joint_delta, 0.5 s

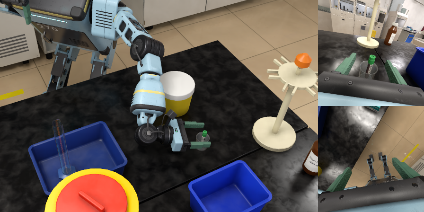R joints 165 2 -84 66 -53 112 -106, 431 24 348, 0 0 -100, 0 -100 0, 110. L joints -40 136 23 53 64 -96 -56, 497 741 71, -44 89 -16, 90 44 0, 78. Torso joints 299. Camera 1399 789 1101, -68 -16 -71, -28 96 5

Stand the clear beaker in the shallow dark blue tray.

L569430565528572565439500
